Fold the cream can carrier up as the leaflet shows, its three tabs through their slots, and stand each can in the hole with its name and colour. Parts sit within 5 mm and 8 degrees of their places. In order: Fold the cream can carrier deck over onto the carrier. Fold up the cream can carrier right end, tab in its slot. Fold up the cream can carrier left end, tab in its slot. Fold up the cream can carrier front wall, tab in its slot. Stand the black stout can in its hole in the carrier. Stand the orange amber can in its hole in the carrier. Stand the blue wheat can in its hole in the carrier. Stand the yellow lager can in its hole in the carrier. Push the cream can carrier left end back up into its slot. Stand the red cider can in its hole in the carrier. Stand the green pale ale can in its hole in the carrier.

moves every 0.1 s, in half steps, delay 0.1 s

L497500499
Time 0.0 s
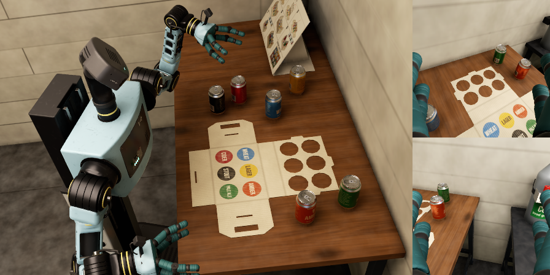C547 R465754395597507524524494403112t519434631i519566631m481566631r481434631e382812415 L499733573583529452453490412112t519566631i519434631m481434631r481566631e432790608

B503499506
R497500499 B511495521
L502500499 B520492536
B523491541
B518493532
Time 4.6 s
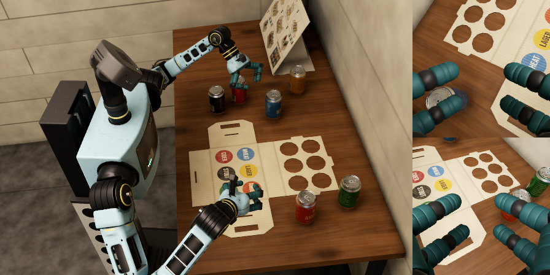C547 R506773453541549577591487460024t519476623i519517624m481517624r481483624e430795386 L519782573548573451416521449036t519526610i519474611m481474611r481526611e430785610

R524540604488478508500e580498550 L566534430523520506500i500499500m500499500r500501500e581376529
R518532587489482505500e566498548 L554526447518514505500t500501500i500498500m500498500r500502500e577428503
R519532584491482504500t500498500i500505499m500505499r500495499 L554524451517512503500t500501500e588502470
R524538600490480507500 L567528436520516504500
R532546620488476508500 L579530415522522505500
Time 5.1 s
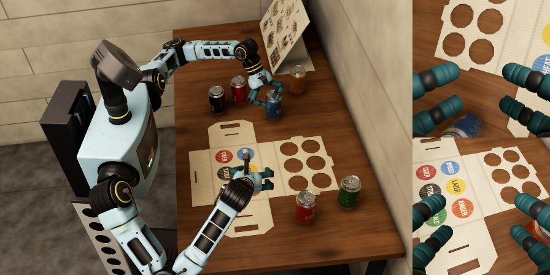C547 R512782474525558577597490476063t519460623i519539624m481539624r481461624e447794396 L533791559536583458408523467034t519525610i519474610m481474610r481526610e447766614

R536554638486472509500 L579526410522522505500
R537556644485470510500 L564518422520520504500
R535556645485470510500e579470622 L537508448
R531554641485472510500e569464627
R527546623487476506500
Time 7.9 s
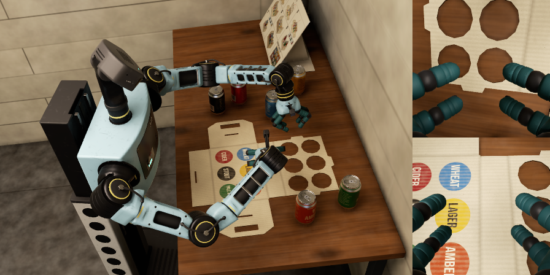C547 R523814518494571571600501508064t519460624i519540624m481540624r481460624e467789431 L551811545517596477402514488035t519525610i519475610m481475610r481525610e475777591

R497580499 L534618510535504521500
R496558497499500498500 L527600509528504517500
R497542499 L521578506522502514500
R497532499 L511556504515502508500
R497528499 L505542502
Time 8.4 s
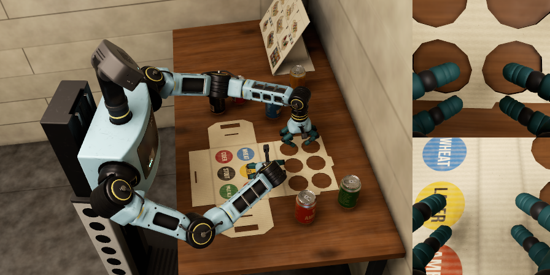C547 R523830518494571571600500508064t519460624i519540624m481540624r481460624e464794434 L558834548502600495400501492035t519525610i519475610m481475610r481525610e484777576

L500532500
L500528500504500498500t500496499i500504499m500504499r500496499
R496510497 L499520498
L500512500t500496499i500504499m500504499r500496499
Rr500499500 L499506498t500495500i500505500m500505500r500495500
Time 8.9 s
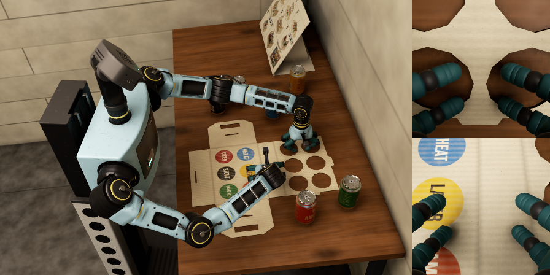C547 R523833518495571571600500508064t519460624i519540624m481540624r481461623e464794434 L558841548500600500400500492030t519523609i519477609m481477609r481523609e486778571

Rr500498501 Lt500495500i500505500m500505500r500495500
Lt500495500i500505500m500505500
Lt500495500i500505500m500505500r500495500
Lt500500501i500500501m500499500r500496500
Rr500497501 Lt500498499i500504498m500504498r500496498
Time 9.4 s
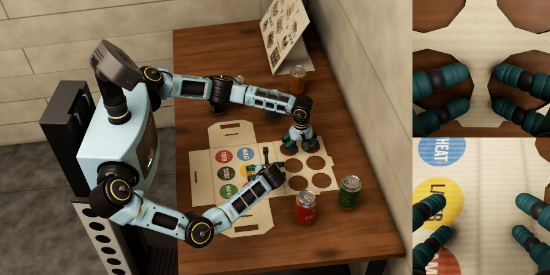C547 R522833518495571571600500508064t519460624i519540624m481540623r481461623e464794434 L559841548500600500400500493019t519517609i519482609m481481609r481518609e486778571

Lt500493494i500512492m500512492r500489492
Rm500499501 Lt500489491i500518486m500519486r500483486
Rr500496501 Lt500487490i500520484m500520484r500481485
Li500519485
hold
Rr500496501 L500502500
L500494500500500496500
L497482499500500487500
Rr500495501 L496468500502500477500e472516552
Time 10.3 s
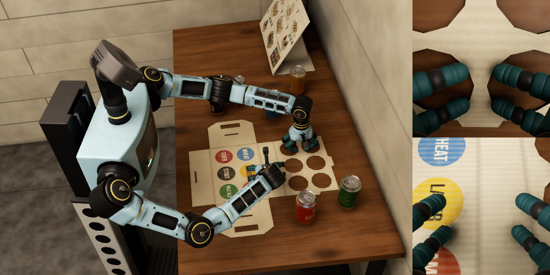C547 R523833518495571571600500508064t519460624i519540624m481540624r481461624e464794434 L559841548502600500400502492019t519517609i519482609m481481609r481517609e486778571

L491456500502500468500e463518565
L487450500501500462500
L483448497502500459500
Rm500501501 L477448498501500457500
Rm500502501 L473448495501500457500m500518486r500480483
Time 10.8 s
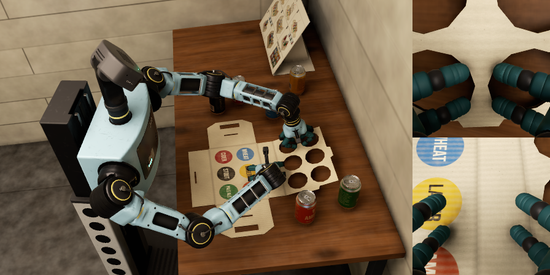C547 R523833518495571570600499508064t519460624i519540624m481538623r481458624e464794434 L558833549526597503404526492019t519517610i519483608m481482609r481518610e478781584

Rr500499500 L469450495501502457500
Rm500503501 L466452494502502459500
Rm500504502 L462456494502502459500t500486488i500517487m500517487r500480481
Rm500505502r500501500 L457460494502502459500
Rr500502500 L456464492502502459500i500516489m500516489r500479480
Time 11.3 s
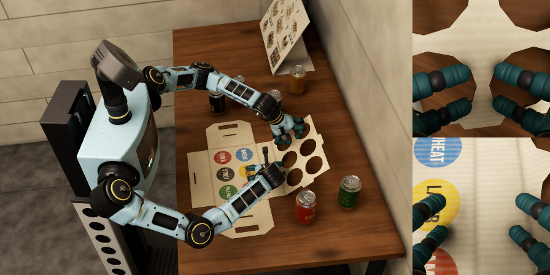C547 R523833518495571570600498508064t519460624i519540624m481537623r481456624e464794434 L553824549554584505416554492019t519518611i519484607m481483607r481519611e468781596

Rm500506502r500503500 L456468492504504462500t500486488i500515491m500515491r500479481
Rm500507502r500503500 L463476493503502470500
Rr500504500 L471482494503502479500t500488491i500511495m500511496r500483486
Rm500508502 L487492495501502493500t500495497i500503499m500503499r500493495
Rr500505500 L500502496500502509500t500501499i500498500m500498500r500501499
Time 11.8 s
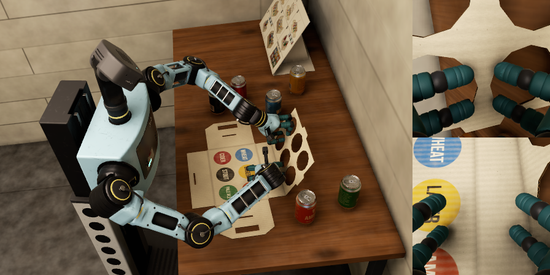C547 R522833518495571570600499508064t519460624i519540624m481538624r481457624e464794434 L546819548572569506432573494016t519518611i519486605m481486605r481519612e459779604

Rm500508502 L514508497499502521500t500503499i500496501m500495501r500503499
Rm500508502r500505501 L521514498498502528500t500505499i500494501m500494501r500505499
Rm500508501r500505501 L526516498499502530500t500514505i500482510m500482511r500514505
Rm500508501 L527518500499500530500t500516509i500477513m500481513r500516508
Rr500505500 L527518500498500528500i500483511
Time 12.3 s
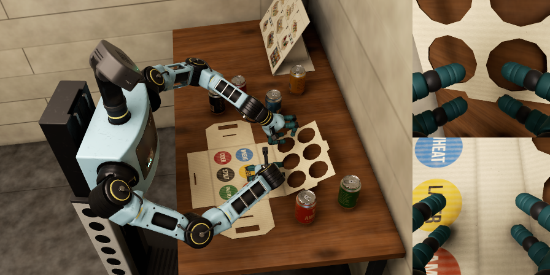C547 R522833518495571570600499508064t519460624i519540624m481540624r481459624e464794434 L549821548563578505422563494036t519528613i519476611m481476611r481527613e462779601

Rm500508500 L525518501498500528500i500492505r500507504
L522518500498500528500
L520520499498500528500
L517518498498500528500
L513512498498500528500
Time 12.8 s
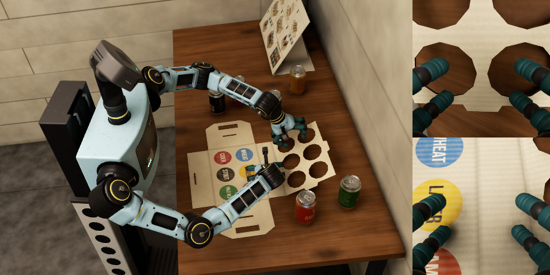C547 R522833518495571570600500508064t519460624i519540624m481540624r481460624e464794434 L554825548546588504412547493057t519537619i519463619m481464618r481537619e469780595

L497490499497500526500
R499506498r500505500 L484466499498500523500
R493490499 L488446493499500521500
R479472499503500501500 L503434488499500521500
R445468500509500500500 L535428476500500518500
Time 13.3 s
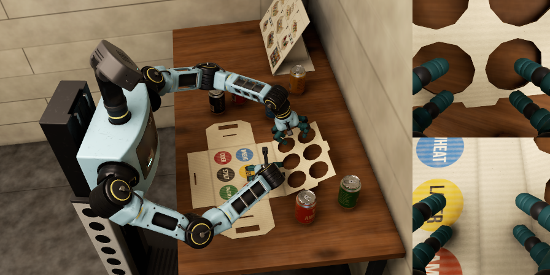C547 R522833518495571570600500508064t519460624i519540624m481544624r481462624e464794434 L553821548531595502405531492057t519537619i519463619m481464619r481537619e474778592

R404472500513500500500m500497500r500498500 L558426469499500516500e566466421
R375484499516500501500m500494499r500496500e425558441 L567432468499500512500e566462412
R361492499517500503500e415558444 L561446470500500509500
R362496500517498503500e412552447 L542464482
R369500501517498503500m500498500e417544454
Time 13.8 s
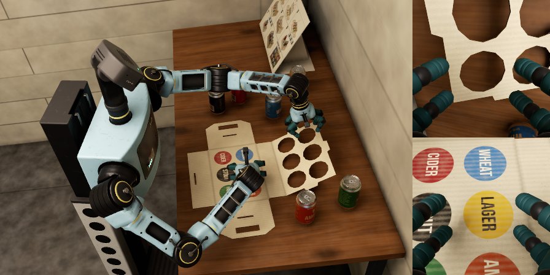C547 R503829518495565576600499507064t519460624i519540624m481542624r481461624e454803424 L564809542521598501403521492057t519537619i519463619m481464619r481537619e485772579

R396508502514498502500e431532464
R425518501510498502500e449522478
R458526500
R478532500
R490524498
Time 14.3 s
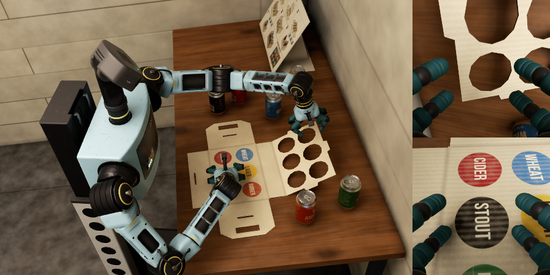C547 R486831519494559580600499507064t519460624i519540624m481540624r481460624e440809417 L566807542521598501403521492057t519537619i519463619m481464619r481537619e488770575

R495514498
hold
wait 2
Rm500499500
Rr500498501 L499502498
Rm500498501 L507516501501500502500
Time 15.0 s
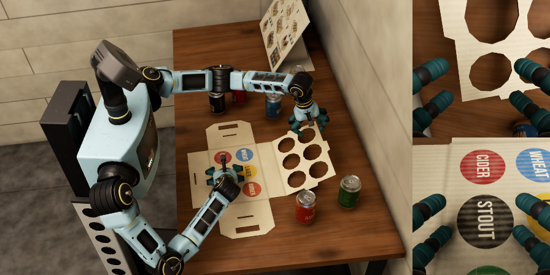C547 R486833519494559581600500508064t519460624i519540624m481541623r481461623e439810417 L566807542521598502403521492057t519537619i519463619m481464619r481537619e488770575

L517536503499498503500
L527552505500498504500
L530562503500496504500
Rr500498501 L529560504499498512500
Rm500498500 L521554501500498518500
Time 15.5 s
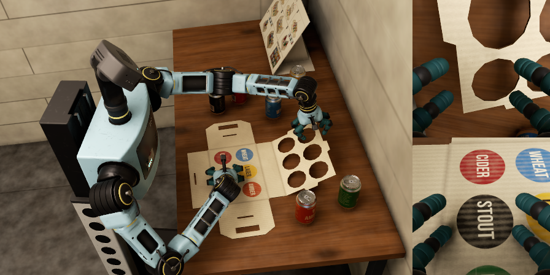C547 R486833519494559581600500507064t519460624i519540624m481541624r481461624e439810417 L569814543518598502402519491057t519537619i519463619m481464619r481537619e489770571

Rr500497501 L507544501498500523500
L493534499498500523500
L477526498498500519500
Rm500498500 L467516496500500513500t500492494i500508494m500508494r500492494
Rr500497500 L465498497
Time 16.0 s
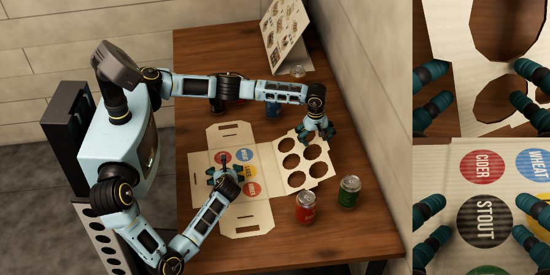C547 R486833519494559581600500508064t519460624i519540624m481540624r481460624e440810417 L571823543504600500401504490057t519537619i519463619m481464619r481537619e493765558

L467476496t500493494r500493494
L468458498t500496496i500505496m500504496r500495496
L467450496500500500500t500497497i500499500m500499500r500497497
L465446497499500498500t500497497i500499501r500497497
L465448497501500497500t500497498m500498502r500497498
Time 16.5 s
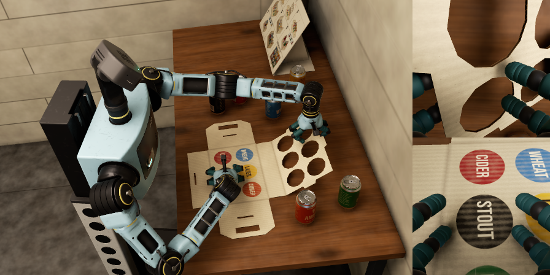C547 R486833519494559581600500508064t519460624i519540624m481540624r481460624e439810417 L565819542502600500400502490039t518527611i519472612m481472612r481527612e491769566

L462448496500500496500t500497498r500497498
L460450495500500496500t500496499r500496499e484508537
Rr500497501 L458452496499500494500t500495500r500496499e484510537
L456452497501500493500t500495500r500495500e485502538
L456454497501500493500t500495500r500495500e486492540
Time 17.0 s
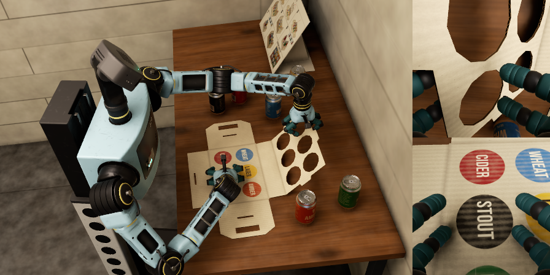C547 R486833519494559581600500508064t519460624i519540624m481540624r481460624e439810417 L558810542505600500401505490036t519522609i519470614m481470614r481523609e487770575

L455454495501500493500t500495500r500495500e489480541
L453456494t500495500r500495500e487476542
L450458493500500496500t500495500r500495500e486478540
L448462494499500494500t500495500r500495500e484482539
L446466495501500493500t500495500r500495500e482478540
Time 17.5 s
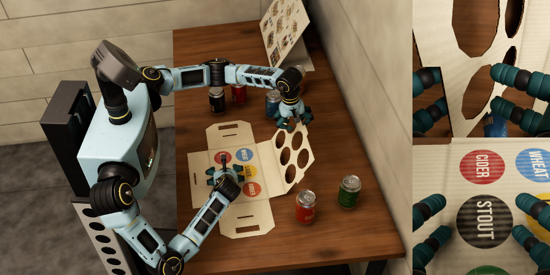C547 R486833519494559581600500508064t519460624i519540624m481540624r481460624e440810417 L549801541511599501401511490028t519514609i519470614m481470614r481516609e484768584

Rm500497501r500496501 L444468494501500493500t500495500r500495500e481480538
L444470494t500495500r500495500e482478536
L444472494500500496500t500495500r500495500e483476533
L450474493500500496500r500495500e485480528
Rm500498500 L462482496t500500499m500501500r500500499e489486519
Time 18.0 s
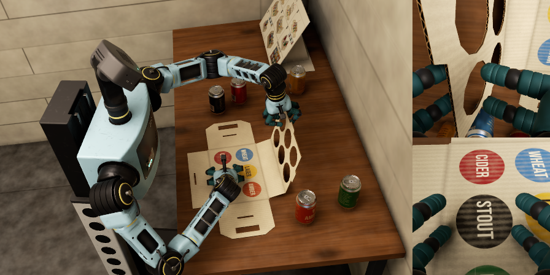C547 R486833519494559581600500508064t519460624i519540624m481540624r481460624e440810417 L539795540516599502402516491021t519506609i519470614m481469614r481509609e480764592

L476488496t500499499i500505499m500505499r500498498
L471492496499500494500t500498497i500510496m500510496r500496495
L460490495501500488500t500495496i500514494m500514494r500493494
L446488495502500481500i500511495m500511495
Rr500497500 L439486494501500479500t500496498i500508495m500508495r500495497
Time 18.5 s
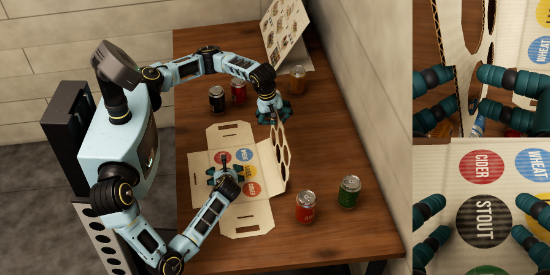C547 R486833519494559581600500508064t519460624i519540624m481540624r481460624e440810417 L531792539521598502403521490007t519502606i519478611m481479611r481503604e476762597

L438486492501500479500t500494499i500506494m500506494r500493499
L444488494502500481500t500494500r500493500
Rm500499500 L457490494
L476494496501500493500i500504496m500504496r500495500
Li500506496r500496499
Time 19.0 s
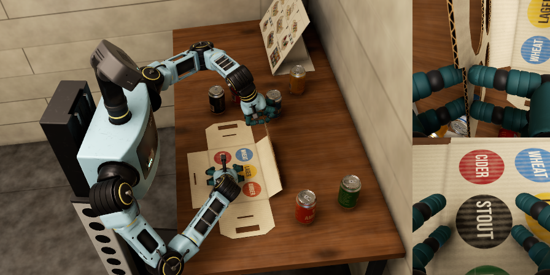C547 R486833519494559581600500508064t519460624i519540624m481540624r481460624e440810417 L522790538533594503406533491000t518496605i519481608m481482608r481496604e472761602

Rr500497501
hold
Lm500506496r500497498
hold
R498508496 L498498496
R502508495 L502498495i500506496 B498501500
R505508493 L507498492 B496502500
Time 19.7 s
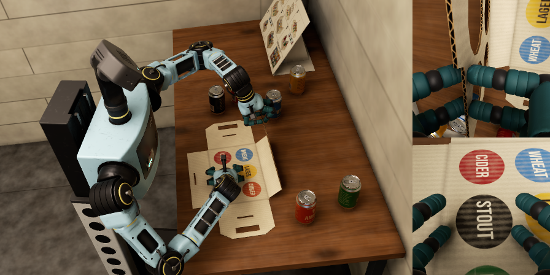C547 R486833519494559581600500508064t519460624i519540624m481540624r481460624e440810417 L521790538534594503407534490000t519496605i519481608m481481608r481496604e471761602

R508508489r500498501 L508498489t500499499 B494503500
R512508488 L512498488 B493504501
R515508486 L517498485r500496497 B491505501
R519508484 L521498483 B490505501
R523508482 L524498481 B489505500
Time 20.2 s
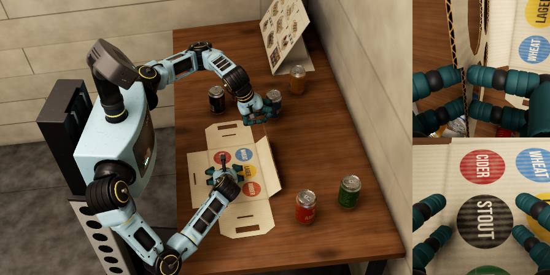C547 R485833519493559581600500508064t519460624i519540624m481541624r481461624e438809418 L520790538534594503406534490000t519496605i519481608m481481608r481495604e470761602

R525508479500502500500m500498501r500496501 L527498478 B489506501
R529508477 L530498474 B488507501
R531508476 L532498473t500499499 B487507501
R532508475 L532498473 B486507500
R532508473 L533498473 B485507501
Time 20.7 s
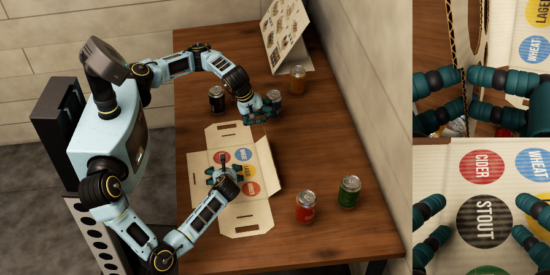C547 R485833519494559581600500508064t519460624i519540624m481540624r481460624e434807421 L520790539533594504406534490000t519496605i519481608m481481608r481495604e469762601

R533510473 L535498472m500505497 B485508501
R532510473 L534498470i500505497 B485508501
R532510475 L535498472499502498500 B486507501
R532510475500502500500m500498500r500496500 L535498472r500496496 B486507501
R532510475 L535498472 B487507501
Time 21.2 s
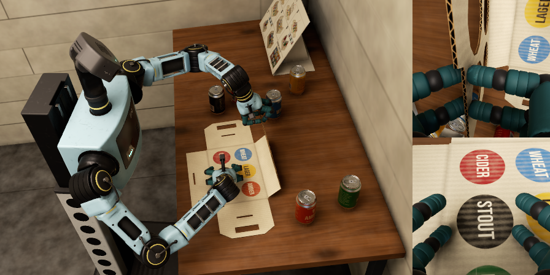C547 R485833519494559581600500508064t519460624i519540624m481540624r481460624e430805425 L520790539534594503406534490000t519496605i519481608m481481608r481495604e466762600

R531510476 L532498473t500498498 B487507500
R529508477 L530498474502502499500 B488506500
R525508479r500497501 L528498475 B489506500
R523508480e506498508 L524498477 B490505501
R520508481 L522498481499502498500 B491504501
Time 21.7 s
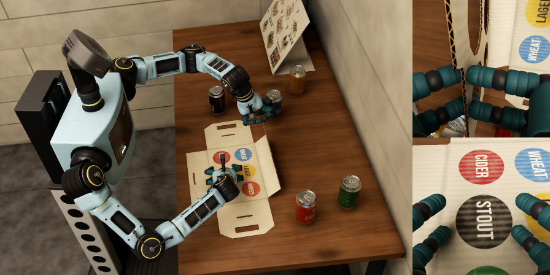C547 R485833519494559581600499508064t519460624i519540624m481540624r481459623e426804430 L520790539533594504406534490000t519495605i519481608m481481608r481495603e463762598

R516508483 L518498482 B493503500
R514508487r500498501 L514498484r500495496 B495503500
R512508488 L511498486 B496503500
L508498489
R504508494m500501501r500500501 Lr500495495 B499500500
